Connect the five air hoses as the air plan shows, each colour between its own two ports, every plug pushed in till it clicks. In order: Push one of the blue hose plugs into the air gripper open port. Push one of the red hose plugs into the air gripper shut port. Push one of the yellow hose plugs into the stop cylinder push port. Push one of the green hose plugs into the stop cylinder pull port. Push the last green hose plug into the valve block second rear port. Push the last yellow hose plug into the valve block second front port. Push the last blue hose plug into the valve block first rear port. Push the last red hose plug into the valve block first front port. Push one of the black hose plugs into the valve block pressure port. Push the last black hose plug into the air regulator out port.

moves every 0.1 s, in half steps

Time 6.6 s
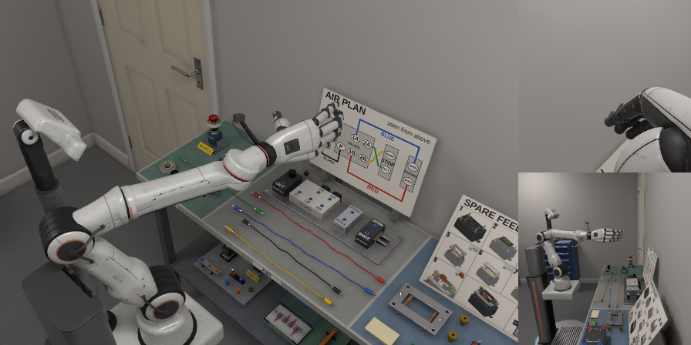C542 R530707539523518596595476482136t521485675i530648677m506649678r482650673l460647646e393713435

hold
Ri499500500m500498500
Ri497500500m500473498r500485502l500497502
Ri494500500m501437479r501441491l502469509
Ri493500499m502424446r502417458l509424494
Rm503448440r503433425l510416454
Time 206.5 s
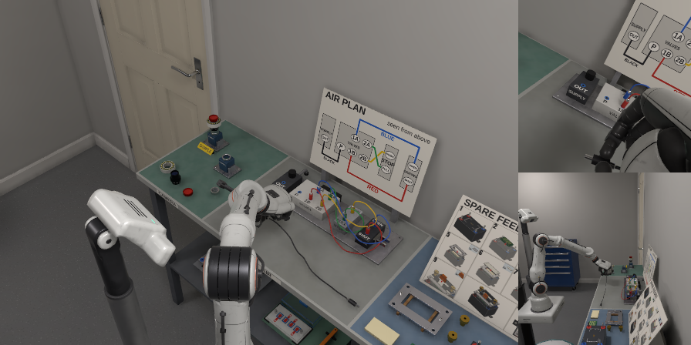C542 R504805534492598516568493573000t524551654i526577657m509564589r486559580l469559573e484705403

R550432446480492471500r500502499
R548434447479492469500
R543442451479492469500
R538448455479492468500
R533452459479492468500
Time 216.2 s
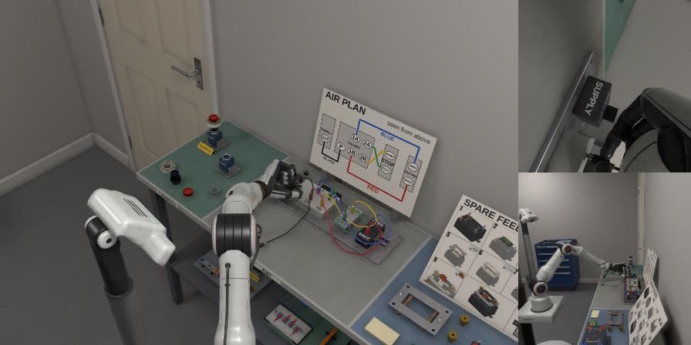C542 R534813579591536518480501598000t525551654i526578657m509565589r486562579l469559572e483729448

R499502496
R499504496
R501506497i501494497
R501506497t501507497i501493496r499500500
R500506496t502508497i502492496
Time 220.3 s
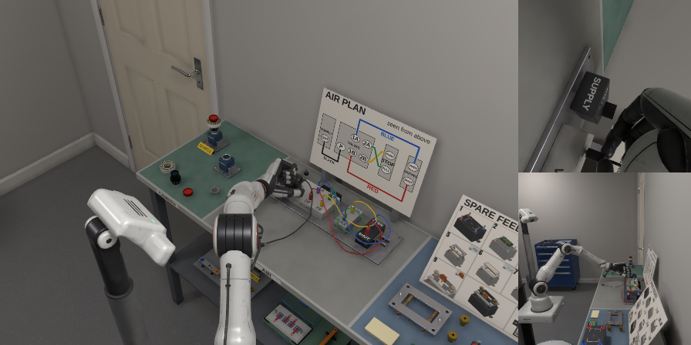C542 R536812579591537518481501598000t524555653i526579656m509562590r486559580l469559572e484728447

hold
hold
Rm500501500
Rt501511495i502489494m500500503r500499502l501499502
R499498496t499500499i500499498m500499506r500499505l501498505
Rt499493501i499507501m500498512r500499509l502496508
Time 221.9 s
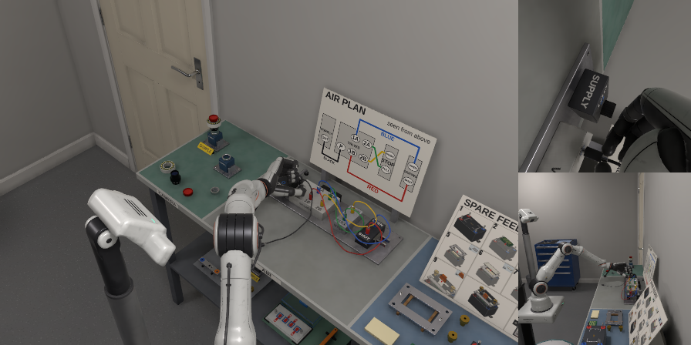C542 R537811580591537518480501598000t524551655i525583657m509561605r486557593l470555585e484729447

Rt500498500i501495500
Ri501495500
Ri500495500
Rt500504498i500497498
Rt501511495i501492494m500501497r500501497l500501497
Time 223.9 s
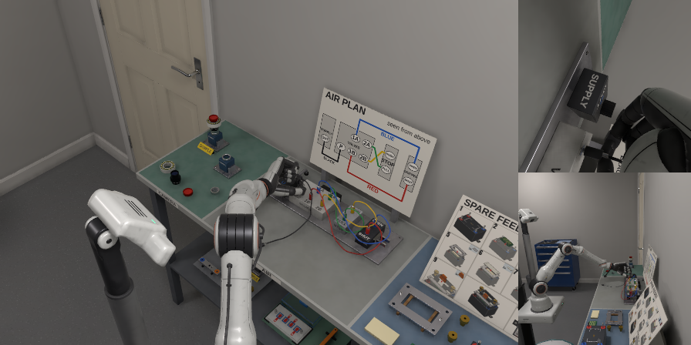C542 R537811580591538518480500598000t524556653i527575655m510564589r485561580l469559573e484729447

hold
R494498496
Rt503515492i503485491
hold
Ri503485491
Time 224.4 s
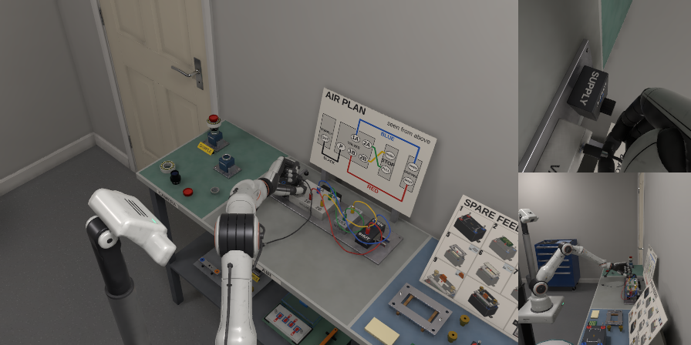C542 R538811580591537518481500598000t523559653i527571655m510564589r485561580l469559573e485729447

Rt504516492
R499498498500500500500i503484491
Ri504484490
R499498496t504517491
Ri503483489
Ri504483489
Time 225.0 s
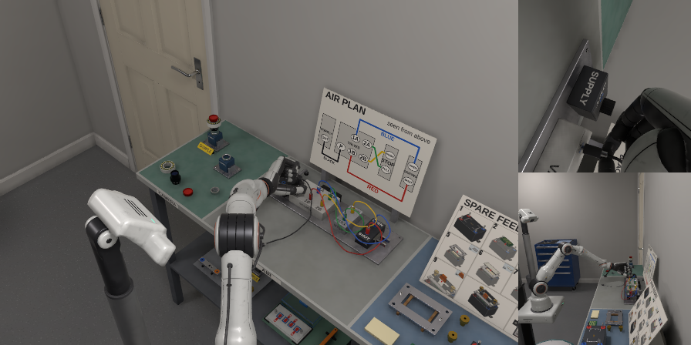C542 R538811580591537518480501598000t522559653i527572656m510564589r485561580l469559573e485729447

R501498497
R501498497
hold
hold
Rt505517491i504483489
Rt504510495i502491493m500500503r500499502l501499502
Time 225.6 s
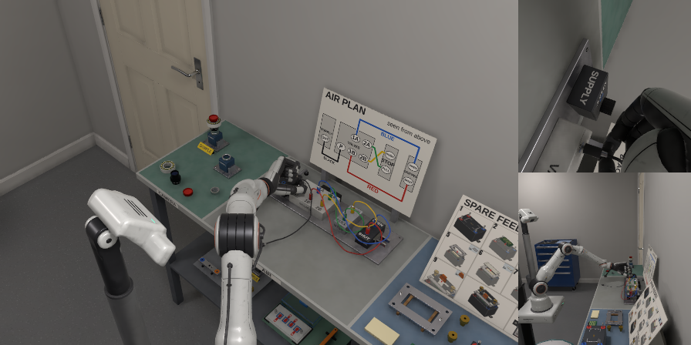C542 R538810580591537518480501598000t522558653i527572656m510564589r485561580l469559573e485729447

Rt503497499i500505498m499498510r500498505l501498505
Rt502489502i498513500m499496511r501497511l501498506
Ri498513502m499499511r500498506l500498505
Rt501491502m500500507l500499502
Rt500497500m500500503r500500503l500500502
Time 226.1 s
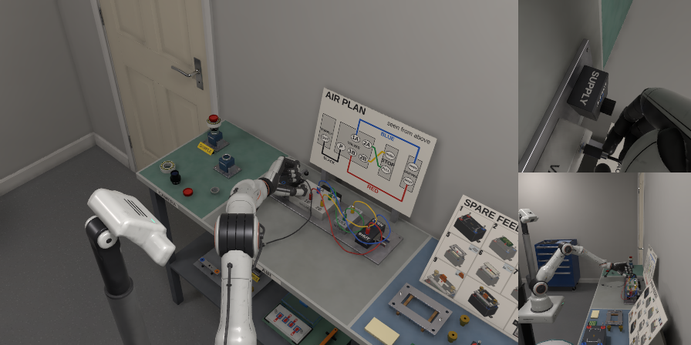C542 R538811580591537518481501598004t524548655i525585657m509561603r486558589l469556580e485729447

Rm500501502l501500502
Rr500500503l501500502
Rr500500503l501500502
Rr500499502l500500502
Rl500500502
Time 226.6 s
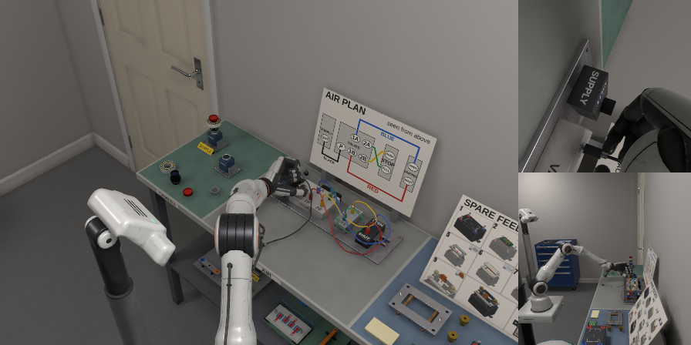C542 R538811580591537518481501598006t524547655i525586657m509562605r486557594l469556583e485729447

R499498496
R491500493l501499501
R486500493
R489498494
R497498497
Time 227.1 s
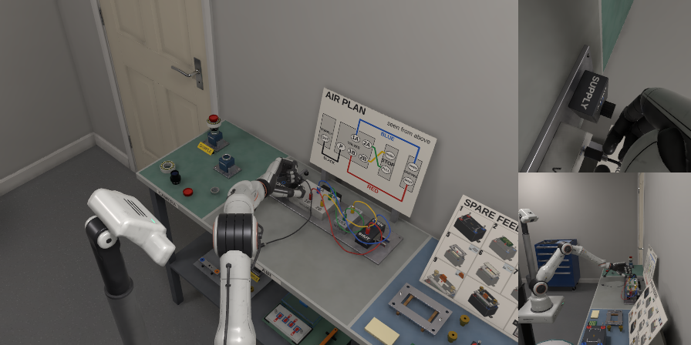C542 R536811579591537518481501598006t524547655i525586657m509562605r486557594l470555584e484728447

hold
Rt500504500i500496499
Rt500505500i501494500
hold
Rt500503500i501495500
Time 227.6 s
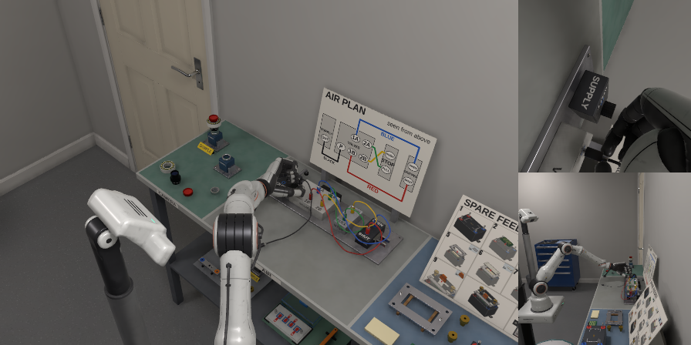C542 R536811579591537518481501598000t524551655i526581657m509562605r486557594l470555584e484728447

Rt500503500i500497499
Rt500503500i500499499
Rt501502498i501495497r500500499
Rt501509495i502488494m500500496r500500496l500501497
Rt502515491i503482490l501501496
Rt502517491i503481489m500500495r500500496
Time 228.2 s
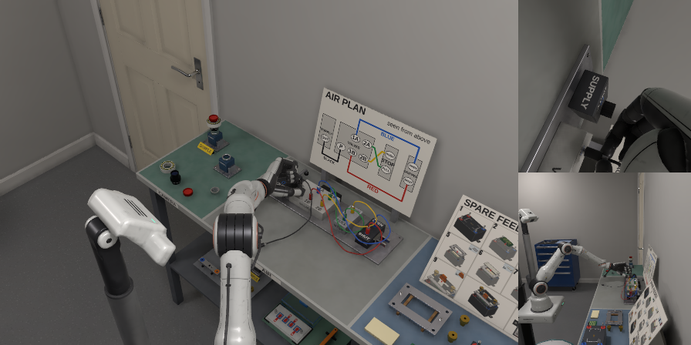C542 R536811579591537518481500598000t525554653i527578656m509562602r486557591l470556582e484728447

Ri503482490m500500495r500500496l501501496
R498504494t502516492r500500496
R498506494m500500496r500501496l500501497
R500506494t503517492m500500496r500501496l500501497
R500510494
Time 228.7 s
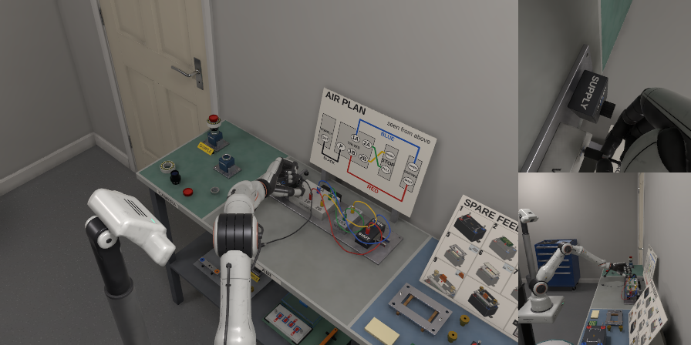C542 R536811579591537518481500598000t524555653i526577656m509562595r486557585l470558576e484729447

Rm500500496r499501496l500501497
hold
Ri504482490m500501497r500502498l500501498
hold
Rm500502498r500502499
hold
R500508494t503516492r499501499
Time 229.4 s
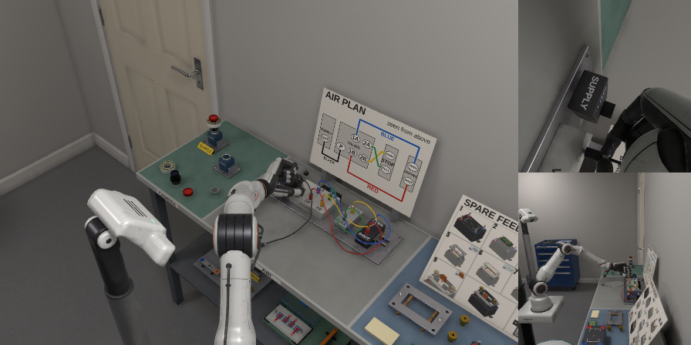C542 R536811579591537518481500598000t524555653i526577656m509564589r486560580l469559573e484729447

R500502494t502510495i502489494m500498504r500499502l501499502
R498498494t501499499i500501498m500495508r500499506l501499505
R494498496t500493501i499508500m500500510r500498511l501498506
R491498495t500492501i499509500m500500507r500498509
Rt500493502i499507501m500500504r500499507l500499502
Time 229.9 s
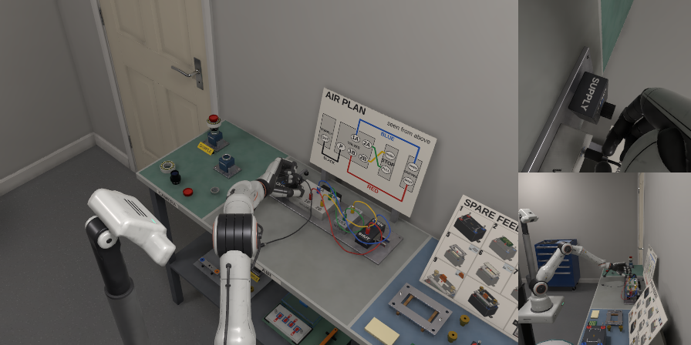C542 R535811579591537518481501598003t525549654i525585656m509562599r486557590l470557579e483728447

Rt500498500i500502500m500500503l500499502
Rt500503500m499500506l500499505
Rt500508500i501495500
Rt500506500i500495500
Ri500495500
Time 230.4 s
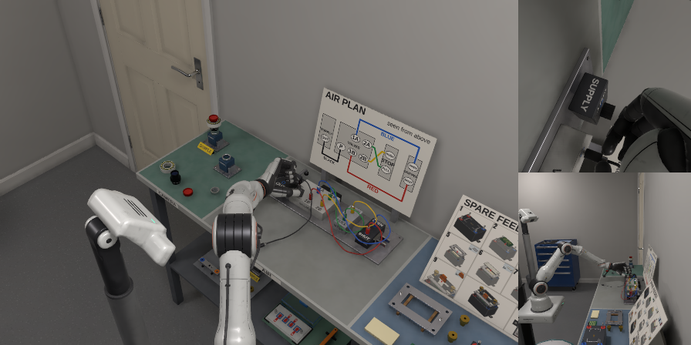C542 R535811579591537518481501598000t525553655i526584657m508561605r486557594l469556584e483728447

Rt500502500i500495500m500501500
Rt500502500i501495500
Rt500497500i501495500
Rt501503497i501496497m500500499r500500499
Rt502511494i502490493m500500496r500500496l501500497
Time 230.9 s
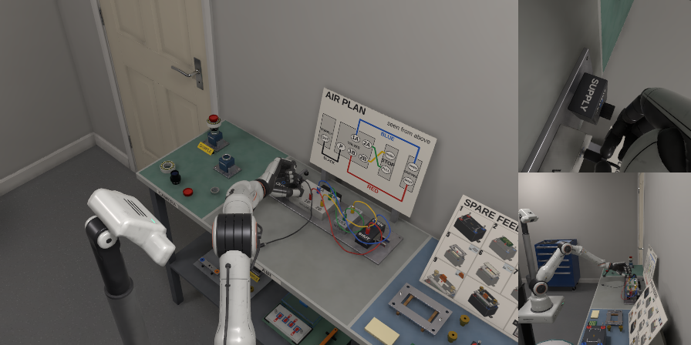C542 R535811579591537518481501598000t525552655i526579657m509562605r486557594l469556584e483728447

Rt502518491i503485490m500500495l501501496
Rt502518491i503483490m500500495r500500496
Rm500500496r500500496l501501496
Rt502518491m500500496r500500496
Rm500500496r500501496l501501497
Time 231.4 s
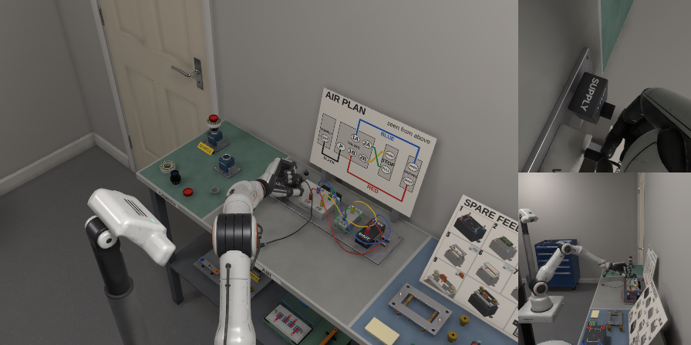C542 R535811579591537518481501598000t524555654i526578656m509562597r486557587l470557578e483728447

R501500497t502514493i502487493m500500496r500501496l500501497
Rt502510495i502489495m500500496r499501496l500501497
R503502497t502512494i502488494m500500496r499501496l500501497
R503506497t502514493i503486493m500501496l500501497
R503510497t503516491i503484491r500502498
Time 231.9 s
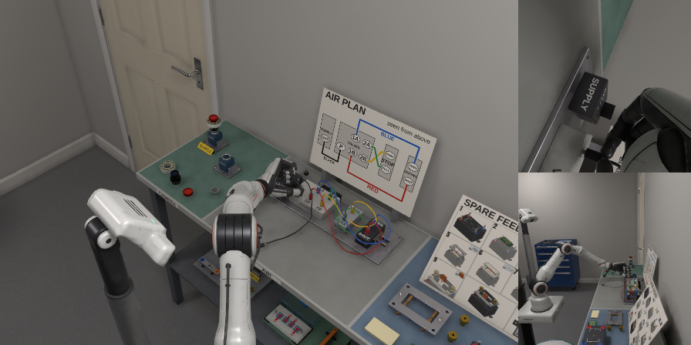C542 R535811579591537518481500598000t524555654i526578656m509562591r486559581l469559573e484728447

R502510495t503518490i503482490m500502498
Rr500502499
Ri502482490
hold
hold
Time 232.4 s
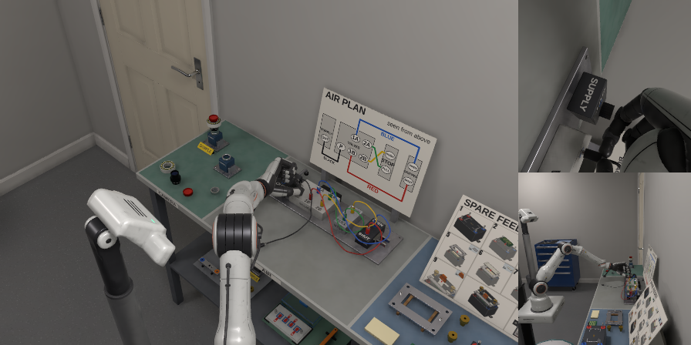C542 R535811579591537518481499598000t524556654i528579656m509564589r486561580l469559572e484729447

hold
R503512492
R503514492
R503516492
R505518491
R504522490
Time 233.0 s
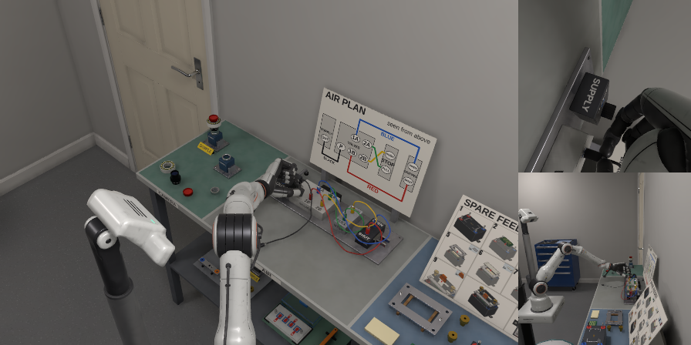C542 R535812579591537518481499598000t524556654i528579656m509564589r486561580l469559572e484729447

R504520490
R502520488
hold
R504522490
hold
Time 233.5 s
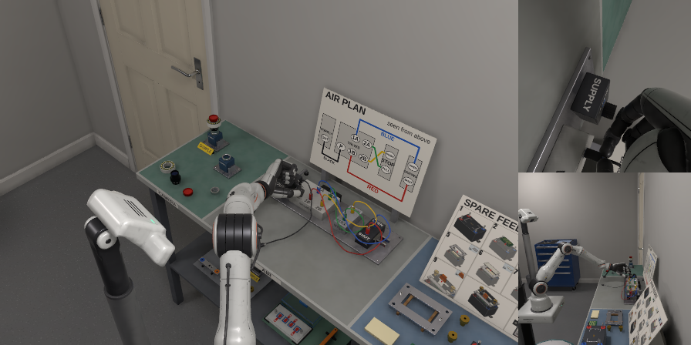C542 R535812579591537519481499598000t524556654i528579656m509564589r486561580l469559572e484729447

hold
R503514492
R502506495
R501500497
R501494497
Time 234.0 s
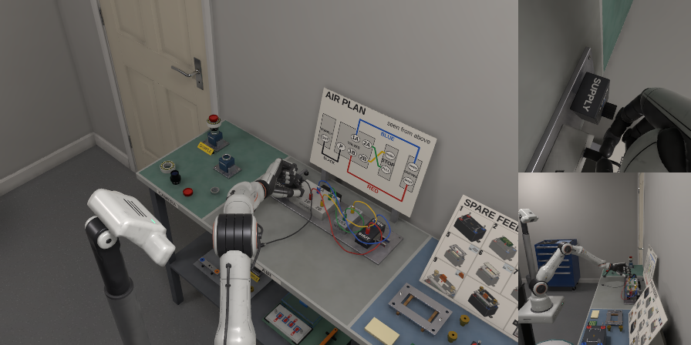C542 R536812579591537518481500598000t525556654i528579656m509564589r486561580l469559572e484729447

R501494497
hold
hold
hold
Rt501511494i500488493m500499504r500499502l501499502
Rt500497500i499501498m500497510r500499505l501499505
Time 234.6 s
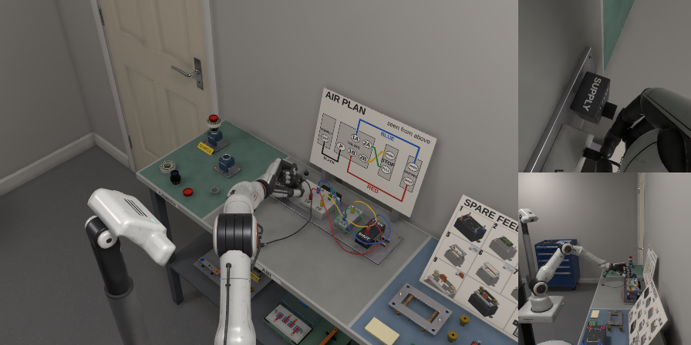C542 R536812579591537518481500598000t525555654i526578656m509563591r486560581l469559573e484729447

Rt500488500i498512500m500499509r500499508l502496508
Rt499486501i498514501m500500511r500498506l501497509
Rr500499503
Rt500496500i499503500m500499505r500500503l500500504
Rm500500502r500500503l500500502
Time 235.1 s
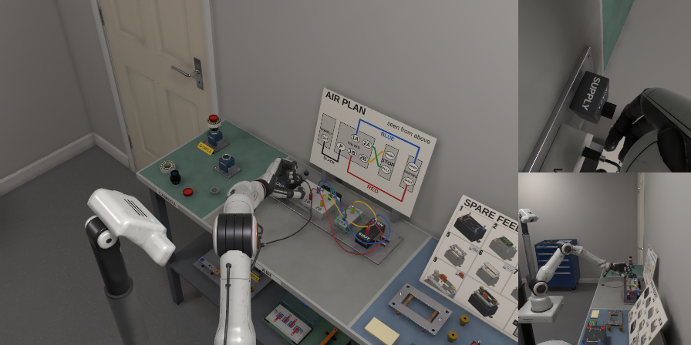C542 R536811579591537518481501598014t524541655i524592656m509562605r486558590l470555584e484728447

Rt500501500i500499500r500500503
Rt500501500r500500503
R497496497r500499502
R483488494
R466478490
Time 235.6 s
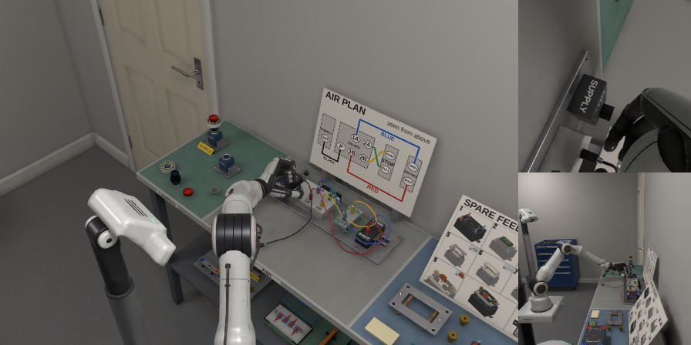C542 R533810579591537518480501598013t524542655i524592657m509562605r486557593l470555585e483728447

R456462487
R453454484499500503500
R453452474496500512500
R459462461491498525500
R471476454489498532500
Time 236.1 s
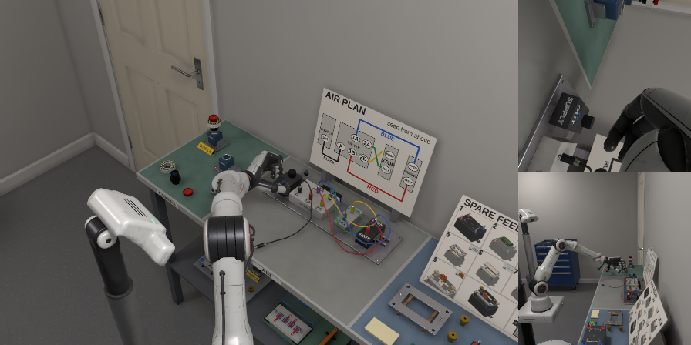C542 R520800572586548518478502598013t524542655i524592657m509562605r486557593l470555585e480720437

R483492453489498537500
R489502455487498537500
R489502457487498537500
R490504459488498535500
R492502462488498535500
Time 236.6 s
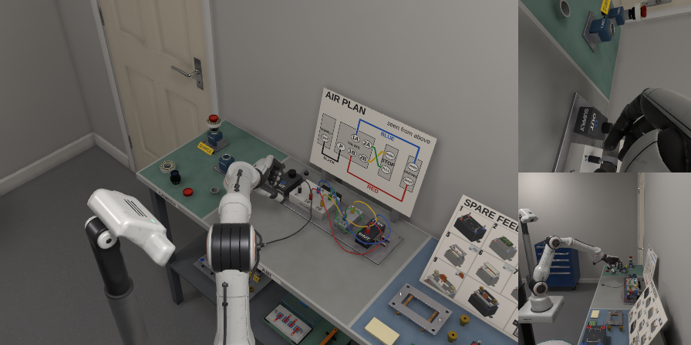C542 R516802561566574514474505597013t524542655i524592657m509562605r486557593l470555585e483713425

R492502462489498532500
R492504464489498532500
R493506462489498532500
R492504462490498534500
R491504461488498535500
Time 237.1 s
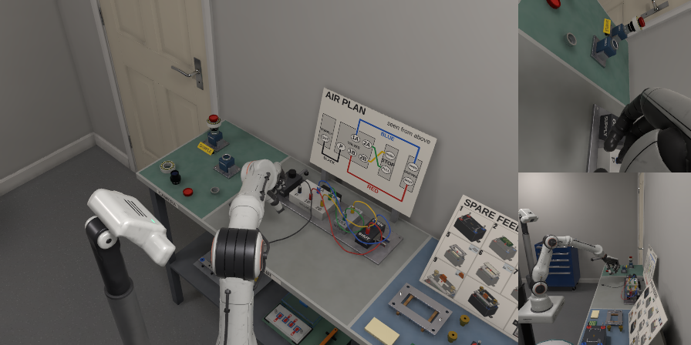C542 R511805551541591508470505595013t524542655i524592657m509562605r486557593l470555585e487710419

R493506460487498537500
R492508458488496539500
R492508458488496539500
R491506456488498539500
R491508456487498537500
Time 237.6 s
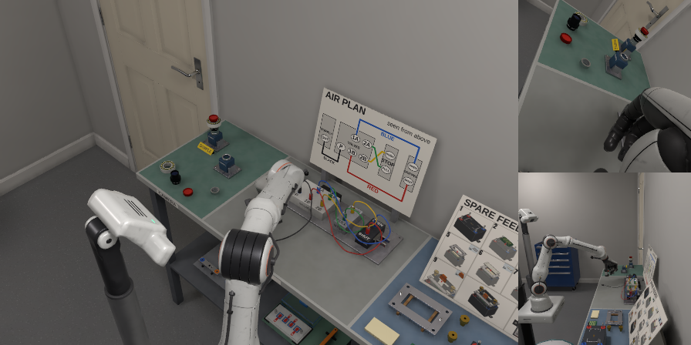C542 R507807539509600499465504594013t524542655i524592657m509562605r486557593l470555585e491709416

R491510456485496538500
R491512456486496540500
R492512458488498539500
R491514456487498537500
R491520456485496538500
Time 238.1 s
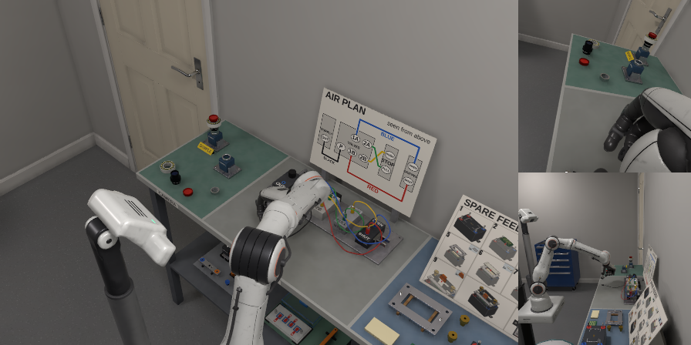C542 R502811528475596488461501592013t524542655i524592657m509562605r486557593l470555585e497711418

R493538462487498533500
R495558472491498525500
R497560482493498516500
R501548491
R500528496
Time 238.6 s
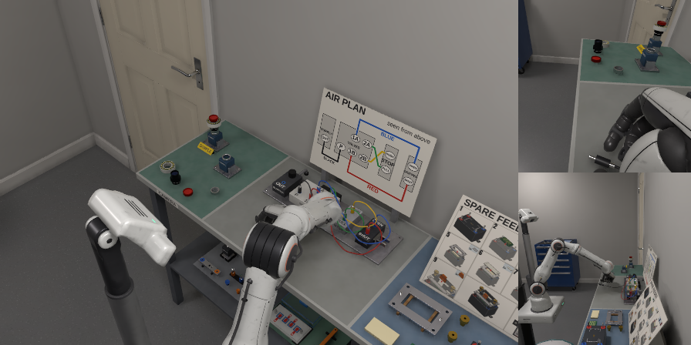C542 R500824523460590482459500591013t524542655i524592657m509562605r486557593l470555585e503716426

hold
hold
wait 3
R499498498
R497498497
hold
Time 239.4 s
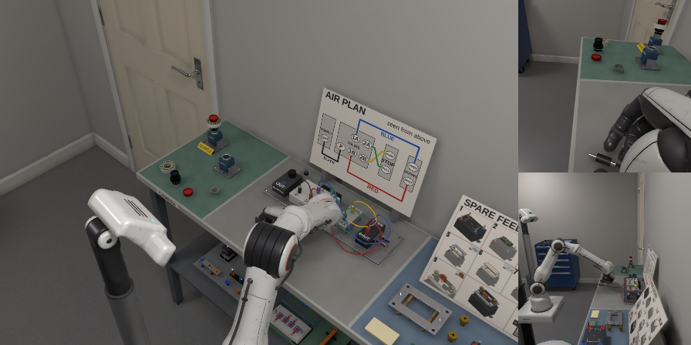C542 R500824523461590482459500591013t524542655i524592657m509562605r486557593l470555585e503716426

hold
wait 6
R500498500
R501502502500502500500
R499506503
R499506503502502499500
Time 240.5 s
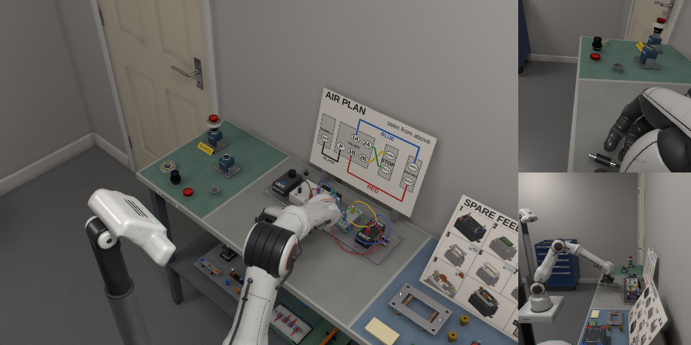C542 R499825523460590482460501592013t524542655i524592657m509562605r486557593l470555585e503716427

R500506504502504499500
R500506504502504499500
R500506504
R499506503
R499508503
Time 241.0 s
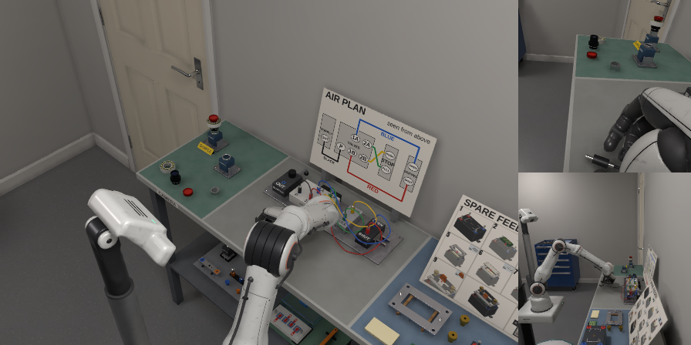C542 R499828525461590484462500592013t524542655i524592657m509562605r486557593l470555585e504717428

R497508503
R497508503
R498508501
R498508501
R498506501
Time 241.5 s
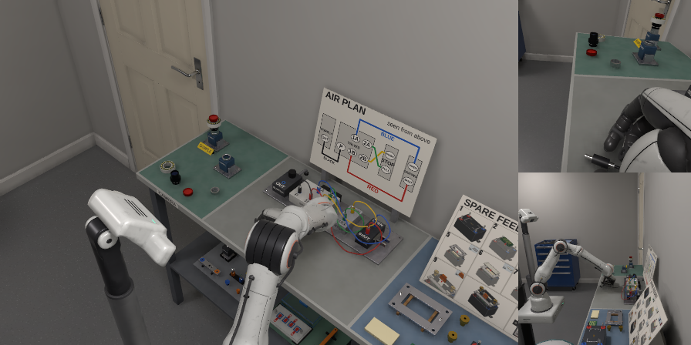C542 R499831527461590484462500592013t524542655i524592657m509562605r486557593l470555585e504718430

R499506503
R499506503
R501498497
R500496494
hold
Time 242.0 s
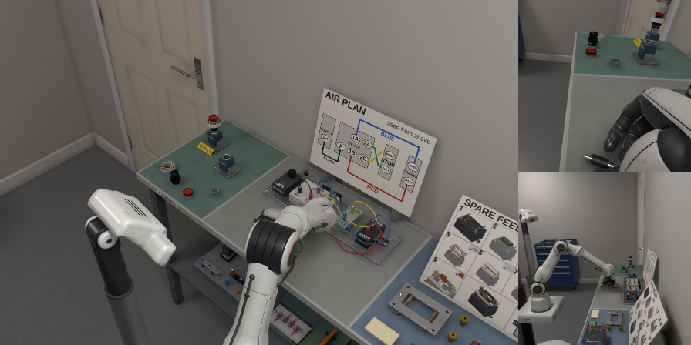C542 R499831527461591484462500592013t525542654i525591656m509562605r486557593l470555585e504719430

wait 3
R499500498i500499500
R499502498t500504500i501495500
hold
R500502496i500495500
Rt499503500i500495500
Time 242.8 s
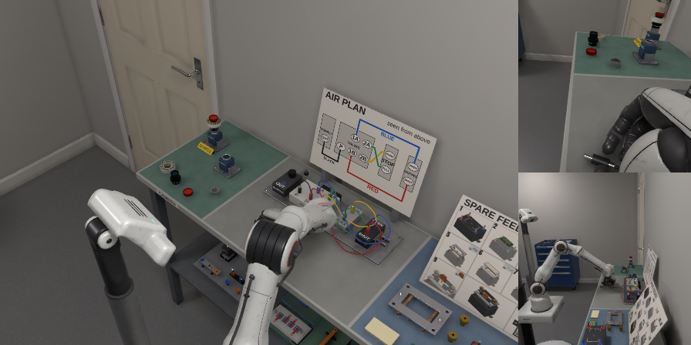C542 R499831527461591484462500592007t525546654i525585656m509562605r486557593l470555585e504719431

hold
Rt499503500i500496500
Rt499503500i500496500
Rt500503501i501496501
Rt500503501i501496501
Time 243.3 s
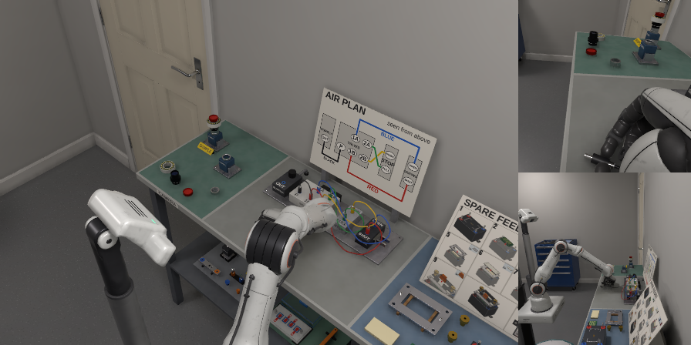C542 R499831527461591484462500592000t525550654i526580657m509562605r486557593l470555585e504719430

Rt500499500i500499500
Rt500502499i500498498m500500499r500500499l500500499
Rt500505497i500495496m500499495r500500496l501500496
Rt500507497i501494496
R499498498t500507497i501493497m500500495r500500496l501501496
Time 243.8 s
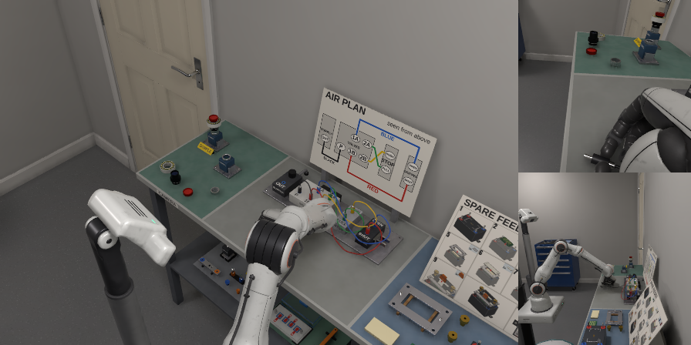C542 R499832527461591484462500592000t525551653i526578655m509561601r486557590l470555581e504719431

R499480498t501509497i502492496m500500495r499500496l501501496
R499460498501500497500t501508497r499500496
R501446504503502486500i501493497m500500496r500501496l500501497
R501442513504504477500t501507497m500500496r500501496l500501497
R500446517503506471500t501508497m500500496r500501496l500501497
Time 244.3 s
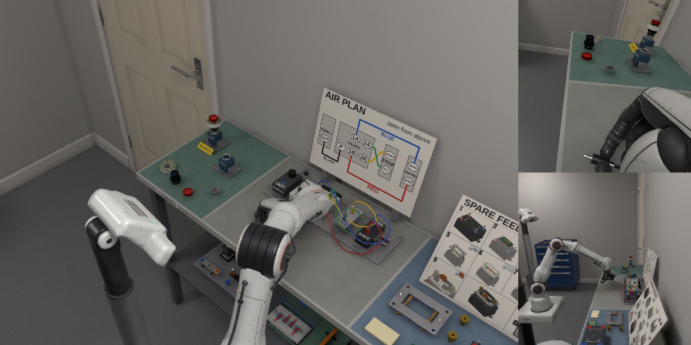C542 R499820529471595486464503593000t525551654i526578656m509561593r486558583l470557575e500714425

R504452520506508465500t501509497i502491496m500501496r500501497l500501497
R502452521508508465500t501510496i502490495r499502498l500501498
R500452522508506465500t501511495m500502498r499502498l500501498
R501454525507506463500t501512495i502489494l500501499
R503458529507506463500m500501499r500502499
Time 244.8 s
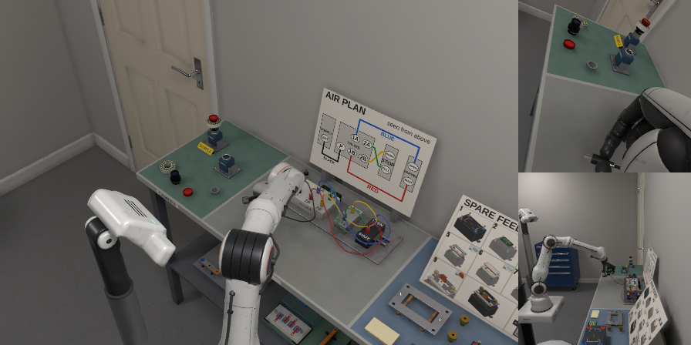C542 R501809536502600492473508596000t525552654i527578656m509564590r486560580l469559572e491709416

R503464533507506463500
R504468537507506463500
R505472541507506463500
R505474545509508462500
R507478551509508462500
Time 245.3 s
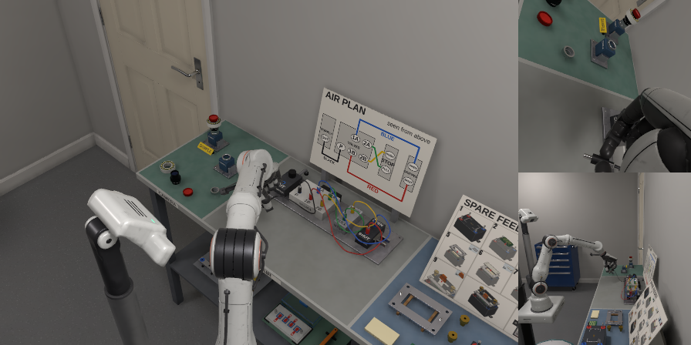C542 R505801548534594496484510598000t525552654i527578656m509564589r486561580l469559572e486710418

R506482553507506463500
R507486555507506463500
R508488559509506462500
R509488561509506462500
R509490561507506463500
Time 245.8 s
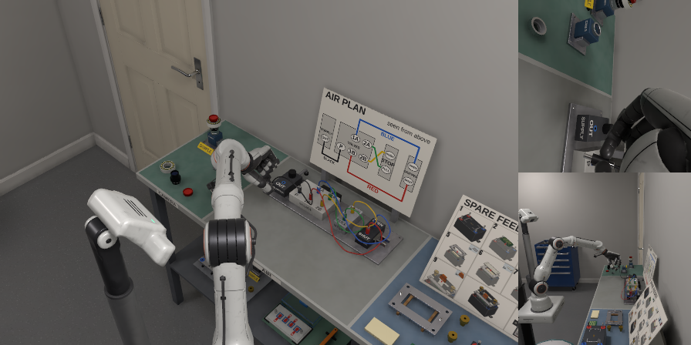C542 R508796565562578497493509599000t525552654i527578656m509564589r486561580l469559572e481716431

R510492563507506463500
R512494562508506460500
R512496562508506460500
R512496562508506460500
R515502561507506463500
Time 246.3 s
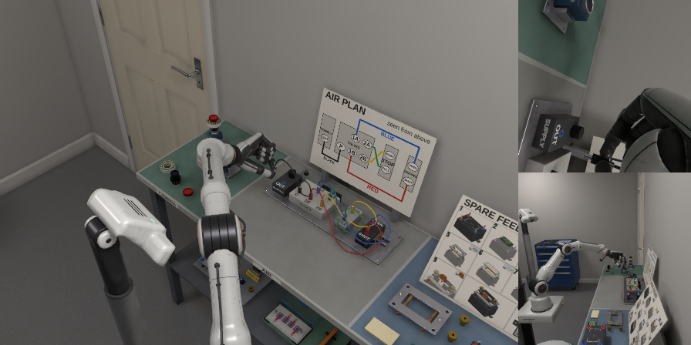C542 R513794582584553496503504600000t525552654i527578656m509564589r486561580l469559572e474732449

R519512559507506463500
R527534545505504470500
R534552525503502480500
R533550508502500488500
R523538499
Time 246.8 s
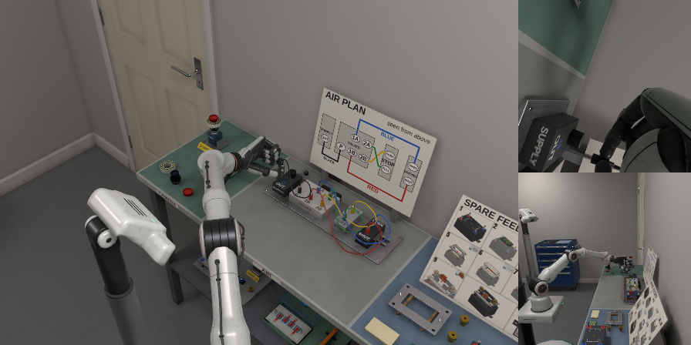C542 R521803591592537493507500600000t525552654i527578656m509564589r486561580l469559572e473749462

R511520496
Rt502511495i501490495
Rt502507497i501493497r500501499
Rt502505498i501495498m500500499
Rt501505498
